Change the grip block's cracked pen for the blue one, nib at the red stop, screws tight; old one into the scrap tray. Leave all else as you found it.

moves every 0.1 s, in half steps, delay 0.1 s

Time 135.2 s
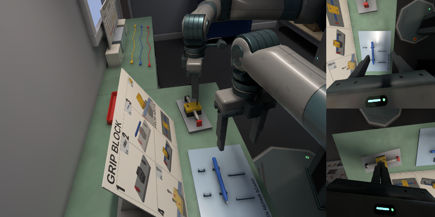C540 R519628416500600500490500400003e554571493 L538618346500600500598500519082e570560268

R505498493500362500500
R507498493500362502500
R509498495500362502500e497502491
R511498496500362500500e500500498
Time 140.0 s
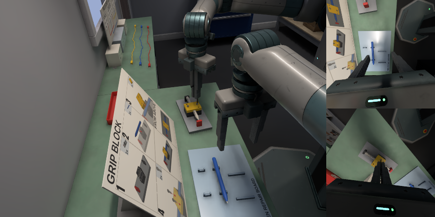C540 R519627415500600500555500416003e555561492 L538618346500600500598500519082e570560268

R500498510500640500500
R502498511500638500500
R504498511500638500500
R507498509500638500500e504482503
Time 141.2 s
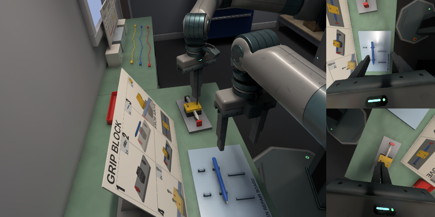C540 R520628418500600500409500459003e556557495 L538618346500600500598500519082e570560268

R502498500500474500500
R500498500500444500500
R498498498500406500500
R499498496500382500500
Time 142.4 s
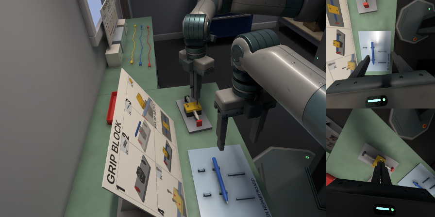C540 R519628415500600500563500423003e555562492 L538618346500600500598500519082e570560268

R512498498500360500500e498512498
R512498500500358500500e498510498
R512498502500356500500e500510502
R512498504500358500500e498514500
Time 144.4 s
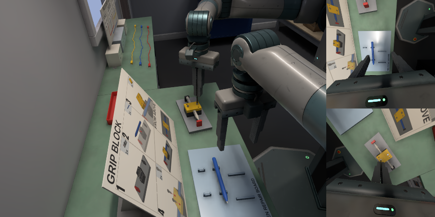C540 R522627418500600500421500562003e555569496 L538618346500600500598500519082e570560268

R507498495500620500500
R505498493500634500500
R505498493500638500500
R503498492500638500500e498488488
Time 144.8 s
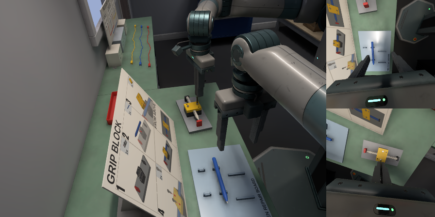C540 R522626416500600500481500598003e555567495 L538618346500600500598500519082e570560268

R501498492500638500500
R499498494500638500500
R497498493500640500500
R495498495500640500500e498492488
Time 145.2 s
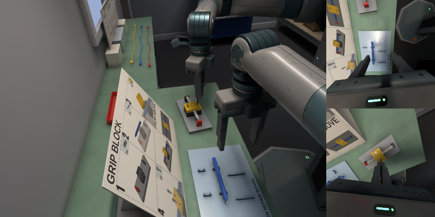C540 R522626415500600500561500580003e555566494 L538618346500600500598500519082e570560268

R494498497500640500500
R494498499500640500500
R496498501500642500500e499488492
R493498503500642500500
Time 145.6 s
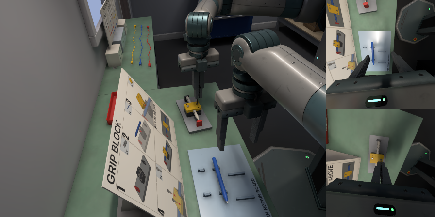C540 R521627414500600500600500507003e555564492 L538618346500600500598500519082e570560268

R493496505500642500500
R495498507500640500500
R497498508500640500500e502488500
R498498510500640500500e502484500
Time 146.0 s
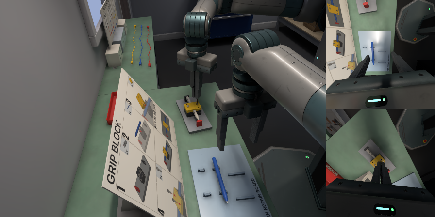C540 R519626415500600500570500429003e555562492 L538618346500600500598500519082e570560268

R500498510500640500500e502484500
R500498510500638500500e503486505
R502498511500638500500e503488505
R505496509500638500500e503488505
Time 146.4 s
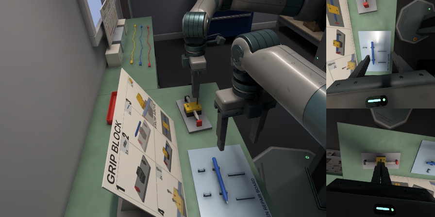C540 R519627416500600500493500400003e555559493 L538618346500600500598500519082e570560268

R507498509500638500500e503488505
R507498507500634500500e504484503
R507498507500612502500
R507500505500582500500
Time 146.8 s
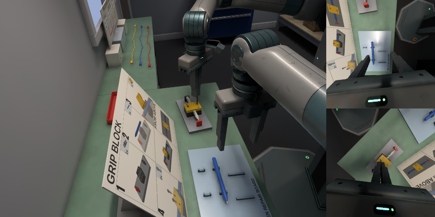C540 R519627417500600500422500437003e556556494 L538618346500600500598500519082e570560268

R506506503500546500500
R504510501498522500500
hold
hold
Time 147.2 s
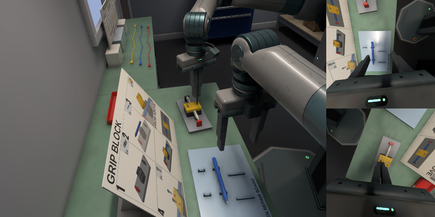C540 R520628418500600500408500462003e557555494 L538618346500600500598500519082e570560268

hold
R502500500500472500500
R500498500500442500500
R498498498500406500500
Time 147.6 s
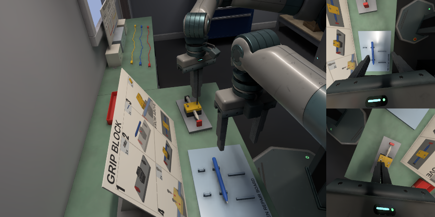C540 R520628418500600500411500455003e556556495 L538618346500600500598500519082e570560268

R499498496500382500500e495514491
R499498494500366500500
R499498494500362500500
R501498492500360500500
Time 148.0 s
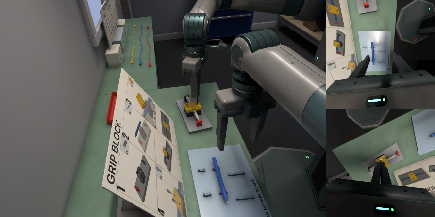C540 R519628417500600500462500407003e556558494 L538618346500600500598500519082e570560268

R503498492500360500500e496516489
R505498493500360500500e497512491
R507498493500362500500e496512489
R509498495500362500500e495516491
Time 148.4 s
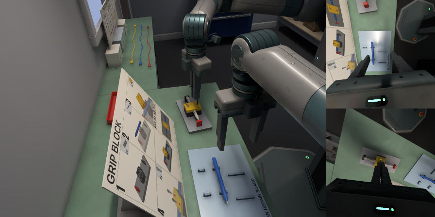C540 R519628415500600500544500410003e555561492 L538618346500600500598500519082e570560268

R511498496500360500500e497516495
R511498498500360500500e497516495
R512498500500360498500e498514498
R512498502500362498500e500514502
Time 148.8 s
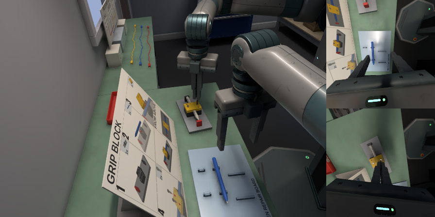C540 R520628414499600500596501474003e555563492 L538618346500600500598500519082e570560268

R512498504500362500500e498512500
R512498504500360500500e500510502
R511498506500360500500
R509498508500360500500
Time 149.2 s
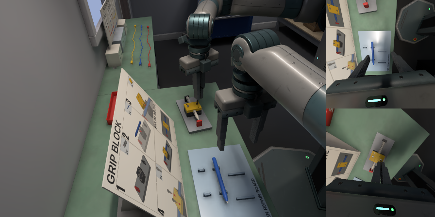C540 R522628414500600500584500555003e555565493 L538618346500600500598500519082e570560268

R507498509500360500500
R507498509500360500500e499512504
R504498511500362500500e499510504
R502498511500362500500e500504502
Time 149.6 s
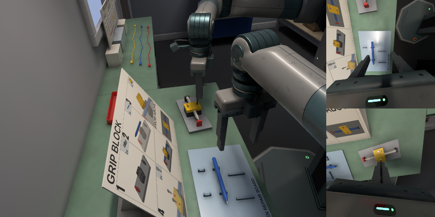C540 R522628416500600500514500599003e555567494 L538618346500600500598500519082e570560268

R500498510500360500500
R498498510500362500500
R499498508500378500500
R499498506500402500500
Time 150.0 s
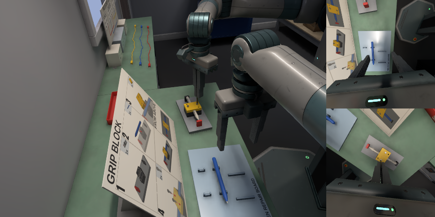C540 R522628417500600500436500577003e555568495 L538618346500600500598500519082e570560268

R501494504500442500500
R502488502500482500500
R504488501500528500500e499488494
R506488499500564500500
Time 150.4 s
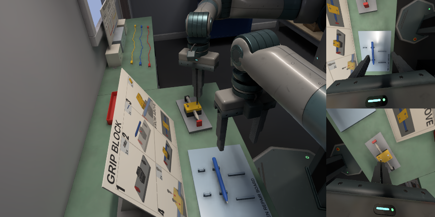C540 R522627418500600500415500553003e555569496 L537618346500600500598500519082e570560268

R507496495500596500500
R507498493500618500500
R505500493500632500500e498492489
R505498493500638500500e499486492
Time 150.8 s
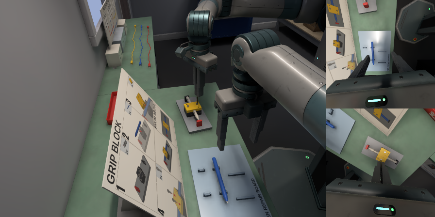C540 R522626417500600500459500591003e555568495 L538618346500600500598500519082e570560268

R503498492500640500500
R501498494500640500500
R499496494500638500500
R497498495500638500500
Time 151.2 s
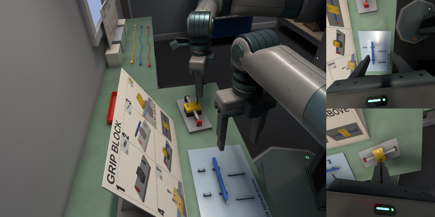C540 R522626415500600500541500591003e555566494 L538618346500600500598500519082e570560268

R497498495500638500500e498488488
R494498497500640500500
R494498499500640500500
R494498501500642500500e499490492
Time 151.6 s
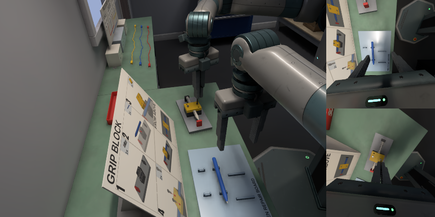C540 R521626414500600500595500530003e555564493 L538618346500600500598500519082e570560268

R493498503500642500500
R493496505500642500500
R495498505500642500500e501488496
R497498508500640500500
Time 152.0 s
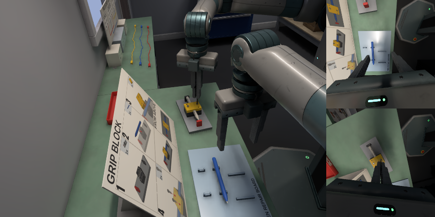C540 R520626414500600500585500447003e555562492 L538618346500600500598500519082e570560268

R498498510500640500500
R500498510500638500500e502486500
R500498510500638500500e504482503
R502498511500638500500e504482503
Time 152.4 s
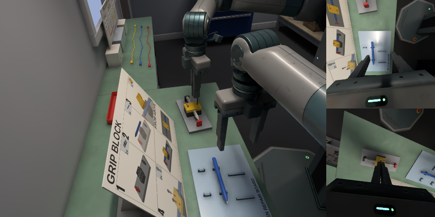C540 R519627416500600500517500401003e555560493 L538618346500600500598500519082e570560268

R504498511500640500500e505484507
R507498509500640500500e504484503
R509496508500636500500e505482505
R509498506500614500500
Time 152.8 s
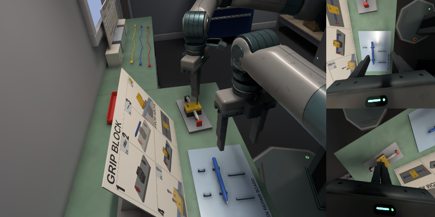C540 R519626417500600500437500422003e556556494 L538618346500600500598500519082e570560268

R505500505500586500500
R504504503500550500500
R504510503
hold
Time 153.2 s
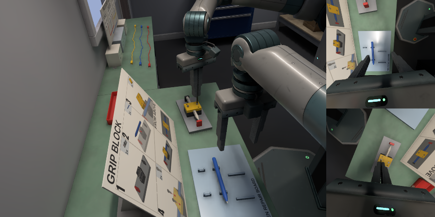C540 R520627418500600500408501460003e557554494 L538618346500600500598500519082e570560268

hold
R504502503500500500500
hold
hold
R502500500500472500500
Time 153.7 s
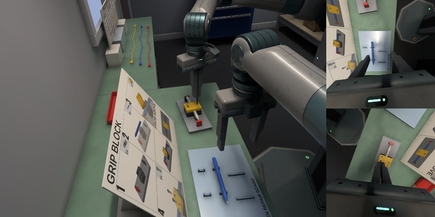C540 R520628418500600500408500462003e557554495 L538618346500600500598500519082e570560268

R500498500500442500500
R498498498500406500500e495512491
R499498496500382500500
R499498494500366500500
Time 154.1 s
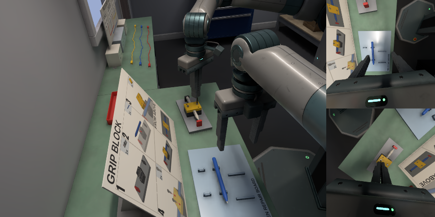C540 R519628417500600500428500430003e556556495 L538618346500600500598500519082e570560268

R501498494500362500500
R501498492500360500500e494522489
R503498492500362500500e494516487
R505498493500360500500e496514489
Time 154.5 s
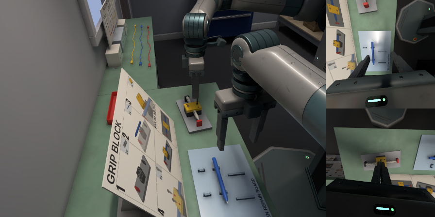C540 R519628416500600500503500400003e556559493 L538618346500600500598500519082e570560268

R507498493500360500500e495518491
R509498495500360500500e495516491
R511498496500362500500
R511498498500362500500
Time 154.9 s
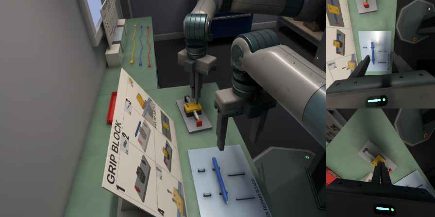C540 R519628414500600500577500436003e555561492 L538618346500600500598500519082e570560268

R512498500500360500500
R512498502500360498500e498512498
R512498504500360498500e498508498
R512498504500362500500
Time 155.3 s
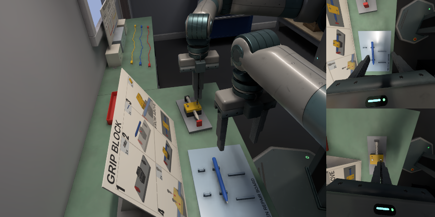C540 R521628414500600500599500516003e555564493 L538618346500600500598500519082e570560268

R511498506500362500500
R509498508500360500500
R509498510500360500500e499512504
R507498509500360500500e501508506
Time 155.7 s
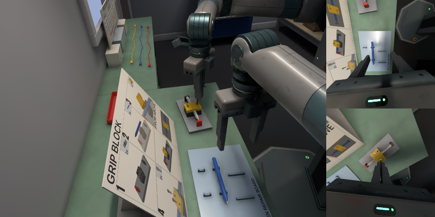C540 R522628415500600500554500584003e555566493 L538618346500600500598500519082e570560268

R504498511500362500500e501506506
R502498511500360500500e500508502
R500498510500360500500
R498498510500362500500
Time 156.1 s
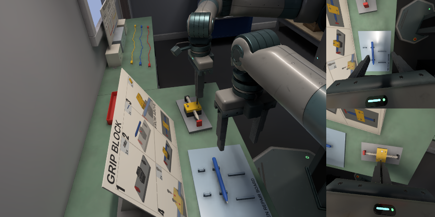C540 R522628416500600500473500596003e555567495 L538618346500600500598500519082e570560268

R499498508500380500500
R499496506500402500500
R501492504500442500500
R502488502500482500500
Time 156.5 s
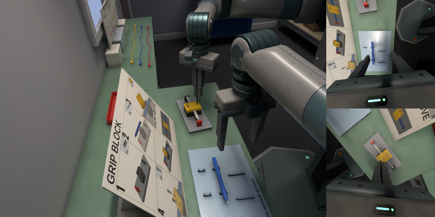C540 R522628418500600500417500556003e555569496 L538618346500600500598500519082e570560268

R504488501500528500500e499488494
R506490499500564500500e499488494
R507496497500596500500e499490494
R507498495500618500500
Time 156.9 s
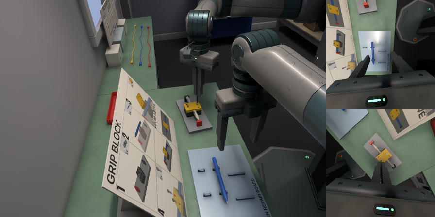C540 R522626417500600500429500570003e555567495 L538618346500600500598500519082e570560268

R505498493500632500500
R505498493500638500500e498494489
R503498492500640500500e499490492
R501498492500640500500e498488488
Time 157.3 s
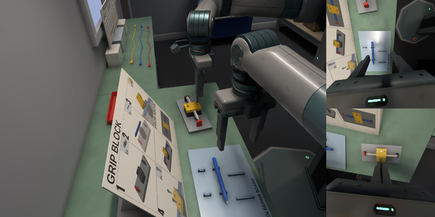C540 R522626416500600500500500600003e555566495 L538618346500600500598500519082e570560268

R499498494500638500500e498490488
R497498493500638500500
R496498497500638500500
R494498497500640500500e500488490
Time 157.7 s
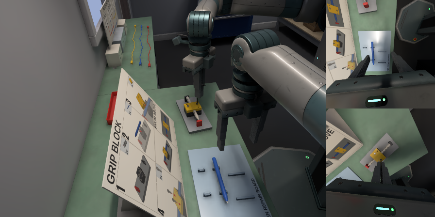C540 R522626414500600500575500566003e555564493 L538618346500600500598500519082e570560268

R494498499500640500500
R494498501500642500500
R493498503500644500500
R495498505500646500500e501488496
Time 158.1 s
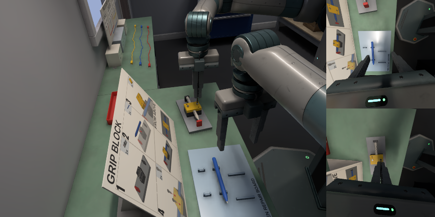C540 R520626414500600500599500487003e555562492 L538618346500600500598500519082e570560268

R495498505500646500500
R497496508500642500500
R497496508500640500500e502484498
R498498510500640500500e504482503
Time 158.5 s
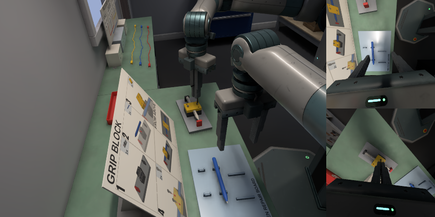C540 R519626415500600500554500416003e555560492 L538618346500600500598500519082e570560268

R500498510500640500500e504482503
R504498511500638500500e505484507
R504498511500638500500e505486507
R507498509500638500500e505482505
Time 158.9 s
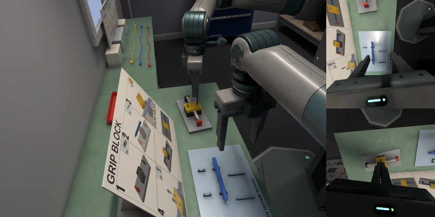C540 R519626416500600500473500404003e556556493 L538618346500600500598500519082e570560268

R509498508500634500500e504482501
R507498505500612500500e504484501
R507500505500582500500
R506506503498546500500
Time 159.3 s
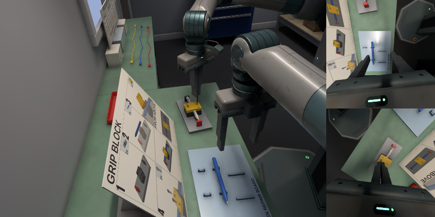C540 R520626418500600500414501449003e557553494 L538618346500600500598500519082e570560268

R504508501
R502508500500506502500
hold
hold
